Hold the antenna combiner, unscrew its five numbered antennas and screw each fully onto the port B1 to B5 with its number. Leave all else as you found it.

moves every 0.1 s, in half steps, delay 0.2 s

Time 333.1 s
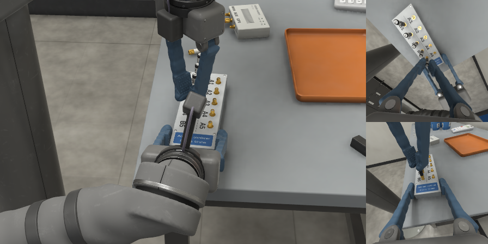C539 R501645420513542590599500485069e411639363 L499632427500600500546500411008e532532495

L500500500500642500500
L500500500500642500500
L500500500500642500500
L500500500500642500500
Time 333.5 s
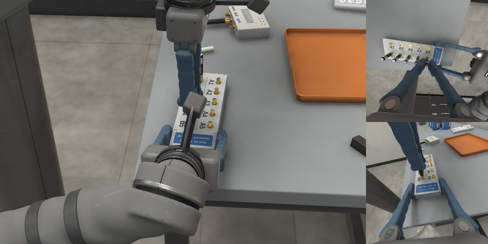C539 R501645420513542590599500485069e411639363 L499632427500600500462500407008e531529494

L500500500500634500500
L500500500500594500500
L500500500500550500500
hold
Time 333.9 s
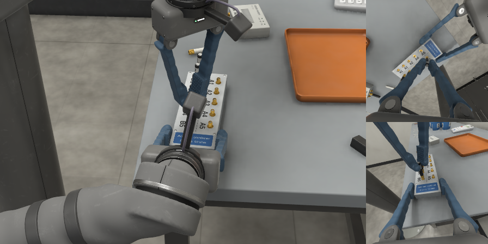C539 R501645420513542590599500485069e411639363 L499632427500600500408500461008e530527494

hold
hold
L500500500500500500510
L500500500500500500505
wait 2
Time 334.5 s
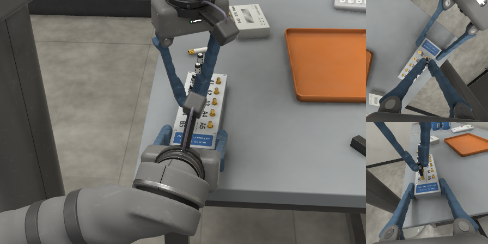C539 R501645420513542590599500485069e411639363 L499632427500600500405500467008e530527493

hold
hold
L500500500500492500500
L500500500500452500500
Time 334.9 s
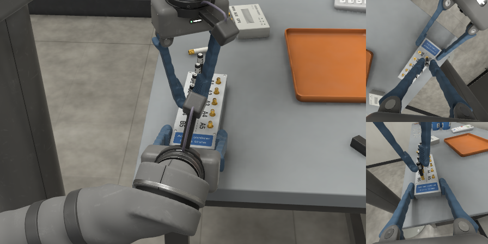C539 R501645420513542590599500485069e411639363 L499632427500600500405500468013e530527493

L500500500500406500500e500500500
L500500500500372500500e502504501
L500500500500362500500
L500500500500358500500
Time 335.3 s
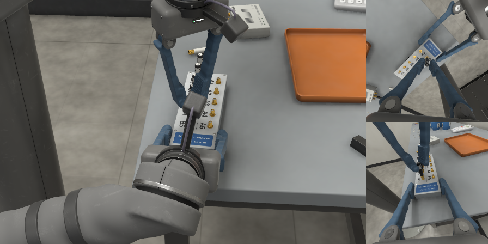C539 R501645420513542590599500485069e411639363 L499632427500600500422500438013e530527493

L500500500500358500500
L500500500500358500500
L500500500500358500500
L500500500500358500500
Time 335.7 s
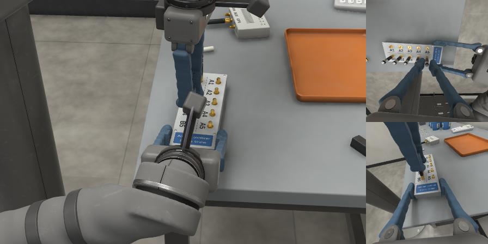C539 R501645420513542590599500485069e411639363 L499632427500600500495500400013e531530494

L498500499500358500500
L500500500500358500500
L500500500500358500500
L500500500500358500500
